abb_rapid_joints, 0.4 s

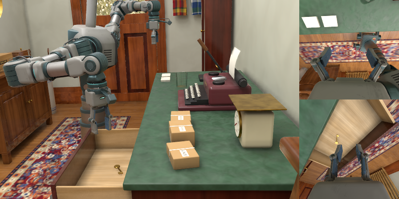R joints 112 114 -95 107 -93 97 -143, 267 -621 850, 0 0 -100, -69 -72 0, 39. L joints 18 120 15 130 -52 88 -139, 321 339 1021, 0 0 -100, 0 -100 0, 96. Torso joints 228. Base. Camera 604 -1568 1229, -17 95 -28, 99 16 -5
T_ROB_R: MoveAbsJ [111.7,113.6,-95.2,107.2,-92.7,97.1,-142.8], vmax, fine, tool0;
T_ROB_R: g_MoveTo 39.4;
T_ROB_L: MoveAbsJ [18.3,120.4,14.7,130.4,-52.2,87.5,-139.0], vmax, fine, tool0;
T_ROB_L: g_MoveTo 96.0;
Set_torso [228.3];
Set_base [0.0,0.0,0.0];

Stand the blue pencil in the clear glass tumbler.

T_ROB_R: MoveAbsJ [111.9,113.9,-94.7,108.3,-92.7,97.7,-142.1], vmax, fine, tool0;
T_ROB_L: MoveAbsJ [19.6,119.3,13.6,130.5,-52.8,88.2,-139.4], vmax, fine, tool0;
Set_base [66.9,-87.5,-7.5];
